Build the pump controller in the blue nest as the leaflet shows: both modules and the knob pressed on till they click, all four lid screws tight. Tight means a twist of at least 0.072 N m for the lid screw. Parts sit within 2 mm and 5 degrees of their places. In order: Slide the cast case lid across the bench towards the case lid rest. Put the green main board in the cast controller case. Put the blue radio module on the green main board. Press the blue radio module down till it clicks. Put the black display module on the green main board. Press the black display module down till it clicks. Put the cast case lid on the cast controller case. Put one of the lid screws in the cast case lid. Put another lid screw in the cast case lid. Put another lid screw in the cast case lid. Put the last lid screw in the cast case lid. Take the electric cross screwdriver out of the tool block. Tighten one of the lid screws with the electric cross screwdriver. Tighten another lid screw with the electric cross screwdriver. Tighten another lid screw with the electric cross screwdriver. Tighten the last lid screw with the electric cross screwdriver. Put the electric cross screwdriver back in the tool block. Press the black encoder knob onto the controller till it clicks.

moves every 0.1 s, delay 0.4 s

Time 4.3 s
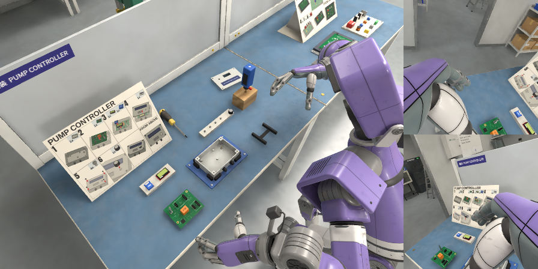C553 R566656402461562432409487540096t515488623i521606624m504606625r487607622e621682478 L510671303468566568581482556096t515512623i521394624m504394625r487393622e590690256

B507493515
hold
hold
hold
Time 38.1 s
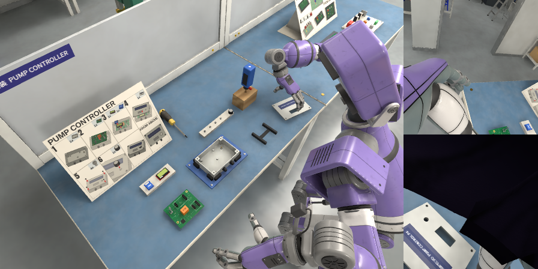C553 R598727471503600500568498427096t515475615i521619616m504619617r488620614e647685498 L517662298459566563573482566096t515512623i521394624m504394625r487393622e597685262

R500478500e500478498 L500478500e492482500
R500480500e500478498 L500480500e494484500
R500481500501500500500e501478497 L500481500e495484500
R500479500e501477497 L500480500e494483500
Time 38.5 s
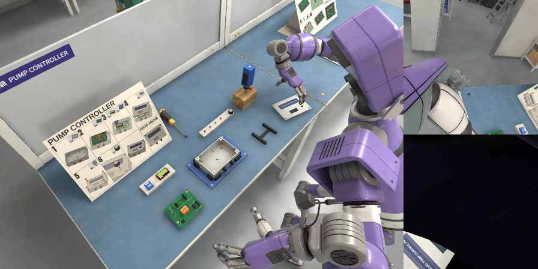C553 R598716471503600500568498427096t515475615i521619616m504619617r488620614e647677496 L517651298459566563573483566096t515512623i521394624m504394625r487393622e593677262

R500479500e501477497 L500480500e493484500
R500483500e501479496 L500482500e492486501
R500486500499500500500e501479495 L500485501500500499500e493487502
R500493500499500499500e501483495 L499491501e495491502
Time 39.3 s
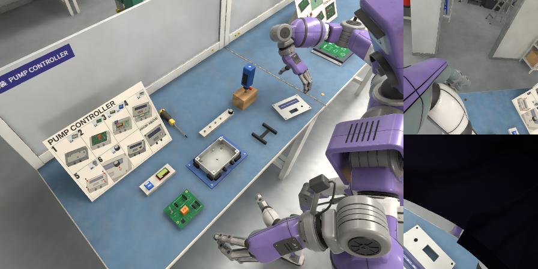C553 R597701471504600500568497427096t515475615i521619616m504619617r488620614e647658493 L517636298459566563573482566096t515512623i521394624m504394625r487393622e588664262

hold
B500501500
B499505498
B497511496
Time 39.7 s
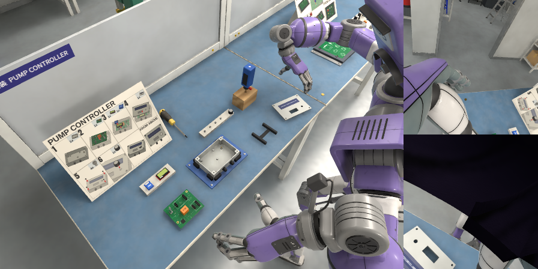C553 R598702471504600500568497427096t515475615i521619616m504619617r488620614e647658493 L516636299460566563573482566096t515512623i521394624m504394625r487393622e586665263

R499499498 B496518493
B495525491
B494530490
B493532489
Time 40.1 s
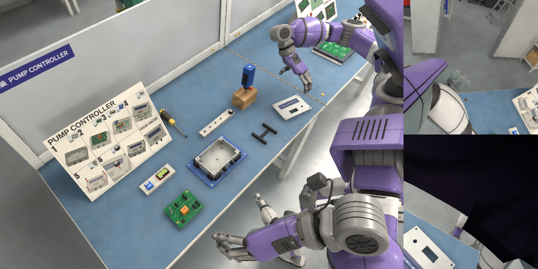C553 R598702470504600500567497426096t515475615i521619616m504619617r488620614e647658491 L515636298460567563573482566096t515512623i521394624m504394625r487393622e585665261

B493532488
B493532488
L500500500 B493529490
B494525492
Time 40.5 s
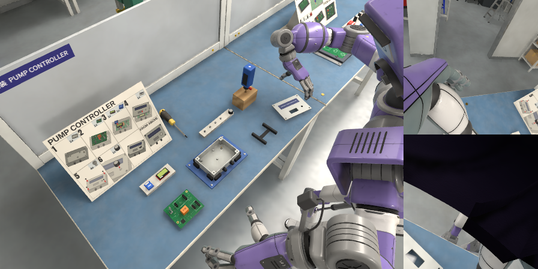C553 R596701459504600500565497424096t515475615i521619616m504619617r488620614e647658479 L509636289462566564575482563096t515512623i521394624m504394625r487393622e578665251

B496519493
B498512495
hold
hold
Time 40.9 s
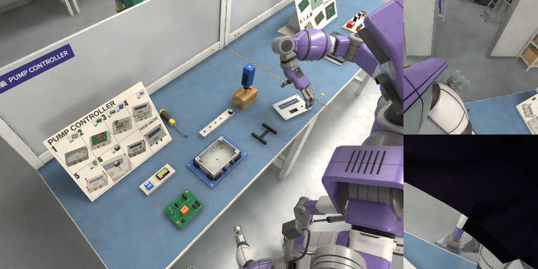C553 R595701447504600500563497422096t515475615i521619616m504619617r488620614e646658466 L502636280464566566577482561096t515512623i521394624m504394625r487393622e570665241

hold
hold
hold
hold
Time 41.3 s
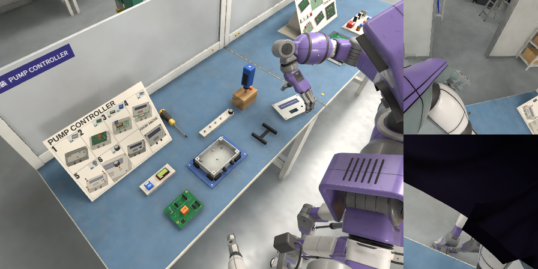C553 R594701445504600500562497422096t515475615i521619616m504619617r488620614e646658463 L500636279465566566578482560096t515512623i521394624m504394625r487393622e568665238

hold
hold
hold
R498501499501502500500
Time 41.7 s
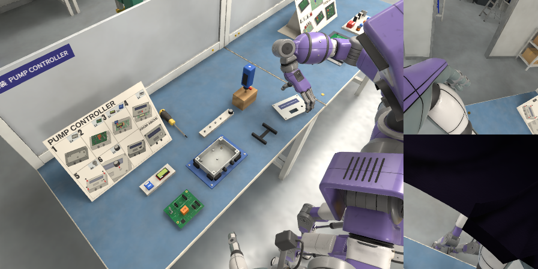C553 R595701445504600500562497422096t515475615i521619616m504619617r488620614e646658463 L500636279465566566578482560096t515512623i521394624m504394625r487393622e568665238

R494503497503506500500
R490505495504509500500e496509498
R487506493506513501500e495513496
R483508491507518501500e495515495
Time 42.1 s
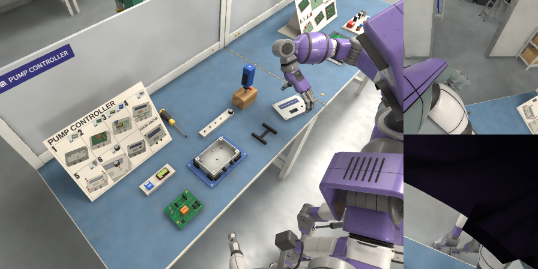C553 R594702445504600500561498421096t515475615i521619616m504619617r488620614e646658463 L501636279465566566578482560096t515512623i521394624m504394625r487393622e568665238

R480508490506522501500e495517494
R478510487505526501500e495521493
R475509485505531502500e496523491
R473508484503534501500e496525489
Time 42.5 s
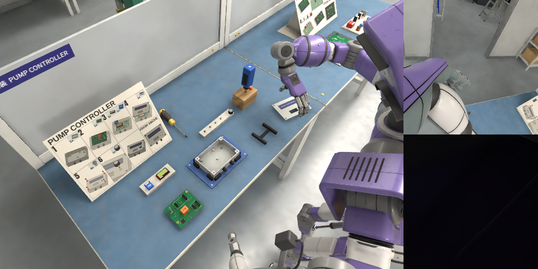C553 R589704442504600508544505410096t515475615i522619616m504619617r488620614e644663462 L501636279465566566578482560096t515512623i521394624m504394625r487393622e568665238

R472507484499538501500e497527487
R472507485496541501500e500529485
R472505486493544500500e502529483
R472503489489546499500e503530480
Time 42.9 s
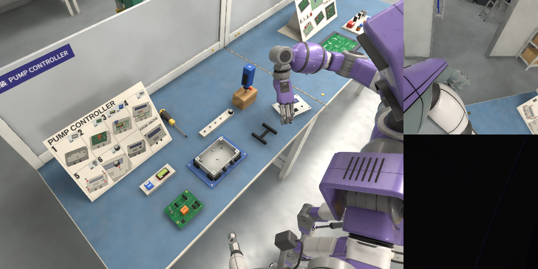C553 R578708436508599512500512401096t515475615i522619616m504619617r488620614e641673458 L501636279465566566578482560096t515512623i521394624m504394625r487393622e568665238

R473501493486546499500e505529478
R476500498484546499500e507528478
R478500503481546498500e509527476
R482500509479544498500e510525476
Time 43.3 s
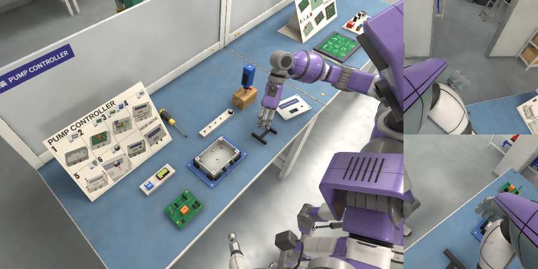C553 R566710430512599495439503421096t515475615i522619616m504619617r488620614e641686451 L501636279465566566578482560096t515512623i521394624m504394625r487393622e568665238

R486500514480540499500e511521477
R490502516480537499500e512520477
R494501518481534499500e511517478
R498502519483529500500e510514481
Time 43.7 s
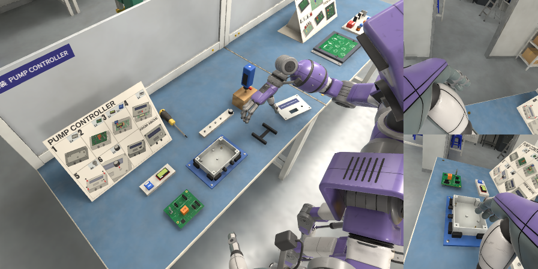C553 R556710429501593462403492478096t515475615i522619616m504619617r488620614e644697441 L501636279465566566578482560096t515512623i521394624m504394625r487393622e568665238

R500502517485524500500
R501503514488519500500
R501502511492514500500
R501502507496508500500
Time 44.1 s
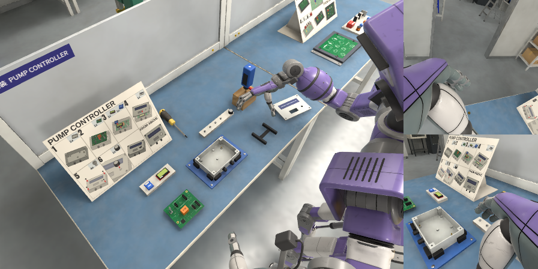C553 R552710436477579443405495530096t515475615i522619616m504619617r488620614e649704432 L501636279465566566578482560096t515512623i521394624m504394625r487393622e568665238

hold
hold
hold
hold
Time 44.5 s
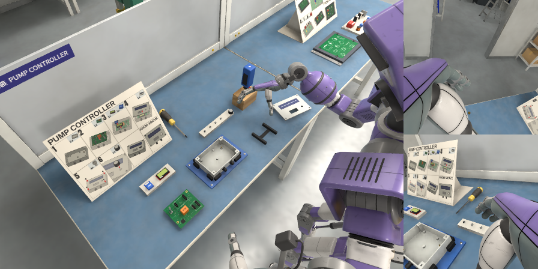C553 R552711441465571439414500550096t515475615i522619616m504619617r488620614e652707428 L501636279465566566578482560096t515512623i521394624m504394625r487393622e568665238

Li498500500m500512501r500507501
Li496500500m500543488r500533498
Li495500500m501558464r502561474
Lm502543455r502554453
Li498500500m502519466r504529451
Lr501507474
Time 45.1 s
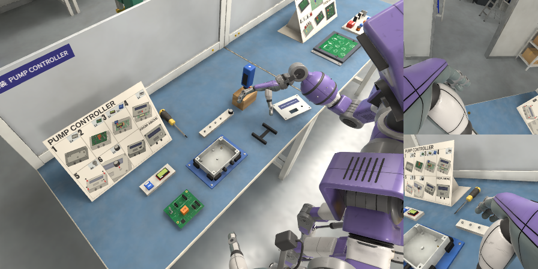C553 R552711441464571439414500550096t515475615i522619616m504619617r488620614e652707428 L501636279465566566578482560096t515512623i520394624m504402626r487398622e568665238

Lm500502493
Lm500500495r500500495
Lm500500497
L498503498500499500500
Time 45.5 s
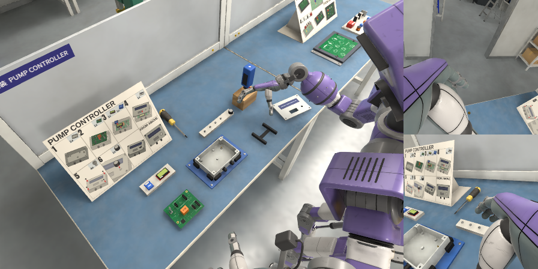C553 R552711441465571439414500550096t515475615i522619616m504619617r488620614e652707428 L501636279465566566578482560072t515512623i516395624m506456580r490460573e568665238

L495508494499498499500e500506502
L492514490499496498500e500510504
L489520487499495498500e502514505
L486527484498494497500e502518507
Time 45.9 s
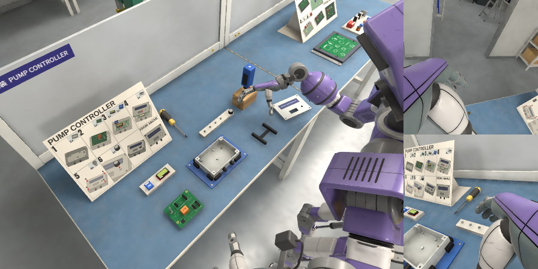C553 R552711441465571439414500550096t515475615i522619616m504619617r488620614e652707428 L500636279464566566578482560072t515512623i515394624m506456574r490460567e568665238

L484535483497493496500e501522510
L483541485496493495500e500525513
L482548488496493493500e498528517
L482554492495494492500e496531521
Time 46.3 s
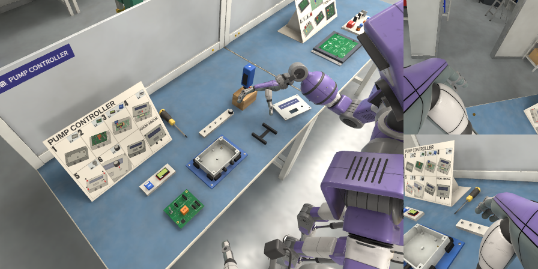C553 R552711441465571439414500550096t515475615i522619616m504619617r488620614e652707428 L496644274463568563573481565072t515512623i515394624m506456574r490460566e568671241

L483558499493496492500e495532525
L483562508492498491500e493533530
L484562518492499490500e491531535
L485562527492500489500e490530540
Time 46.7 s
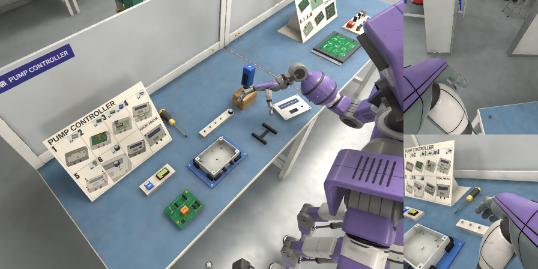C553 R552711441464571439414500550096t515475615i522619616m504619617r488620614e652707428 L489663268463575555565478573072t515512623i515394624m506456574r490460566e567683248

L487563537491501488500e488530546
L489560545490502488500e488527550
L491555555490503488500e488524555
L494545561490504490500e489518557
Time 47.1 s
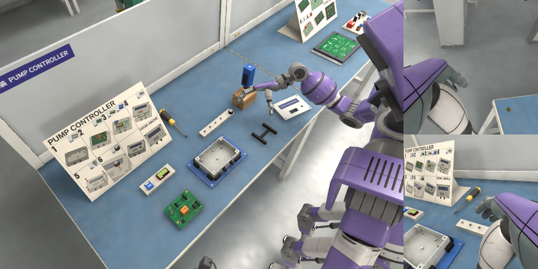C553 R552711441465571439414500550096t515475615i522619616m504619617r488620614e652707428 L482690272474585545559477577072t515512623i515394624m506456574r490460566e564697263

L497538568489505491500e490514560
L499524568488506493500e491508557
L501513568488506496500e492503555
L502503562488506499500e494499549
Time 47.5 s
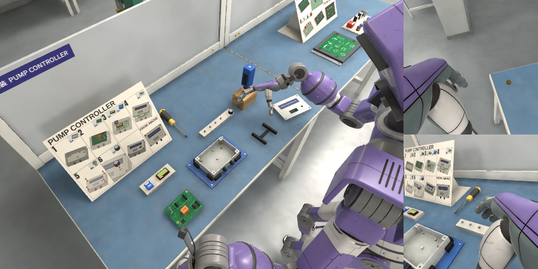C553 R552711441465571439414500550096t515475615i522619616m504619617r488620614e652707428 L478716292492594533558477578072t515512623i515394624m506456574r490460566e558707286

L502495556489507500500e495496543
L502490550491507501500e496495538
L503489541493505502500e498495530
L503490530494504503500e499495521
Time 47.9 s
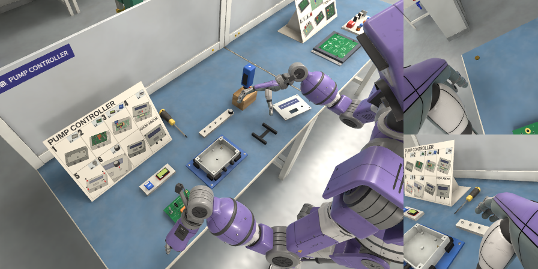C553 R552711441465571439414500550096t515475615i522619616m504619617r488620614e652707428 L478725321503599516563486576072t515512623i515394624m506456574r490460566e555709310

R500499500 L502492519496503502500e500496514
L501496509
hold
hold
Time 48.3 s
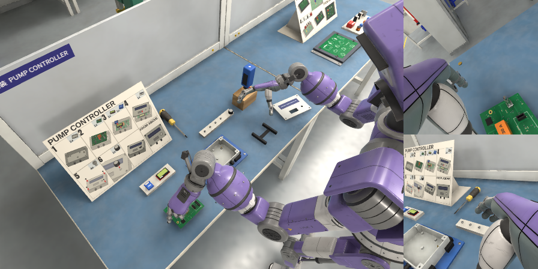C553 R552711441465571439414500550096t515475615i522619616m504619617r488620614e652707428 L479721341502600502570497571072t515512623i515394624m506456574r490460566e553707324

hold
Rt500503502i500496503m500496503r500495503 L500506500t500495501i500504501
Rt500511506i500490506m500490506r500490507 L500512500t500490502i500510502
Rt500512507i500488507m500489507r500488507 L500517500t500489501i500512501
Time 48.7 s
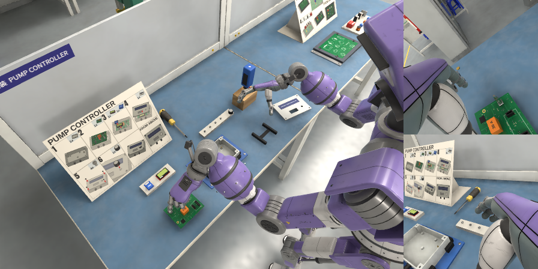C553 R552711441465571439414500550096t515475615i522619616m504619617r488620614e652707428 L479720344500600500571500570072t515512623i515394624m506456574r490460566e553706325

Ri500489506m500489505r500488505 L500520500500500501500t500487500i500513500
Rt500505503i499490504m500489503r500487502 L500522500t500490500i500511500
Rt500508502i500490502m500489501r500489501 L500522500t500489500i500512500
Rt500511502i500491501m500489501r500488500 L500521500500499500500t500488500i500512500
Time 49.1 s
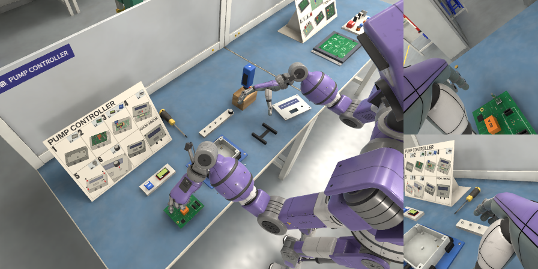C553 R552711441465571439414500550096t515483621i522610621m504611623r488611620e652707428 L479724345501600500571500570058t515503625i515404626m506456574r490460566e555707325

Rt500510501i500490500m500488500r500488500 L500520500t500489500i500510500
Rt500511500i500488500m500488500r500488500 L500519499t500492500i500505500
Rt500511500i500489500m500488500r500488500 L500516499t500498499i500505499
Rt500511500i500489500m500488500r500488500 L500513500t501485497i502518496m500500497r500500498
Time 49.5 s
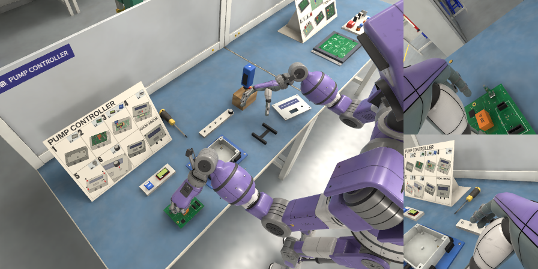C553 R552711441465571439414500550088t515493624i521597625m504597625r488596622e652707428 L479733345500600500571500570036t515489625i515420625m506456574r490460566e558709324

Rt500511500i500488500m500489500r500495500 L500510501t500499500i499500500m500499500r501500500
Rt500511500i500495500m500495500r500495500 L500505500t500490499i500507499m500500499r500500499
Rt500509500i500495500m500497500 L500502500t499506501i498491502m500500502r500500501
Rt501508499i500494499m500496499 Li499494501
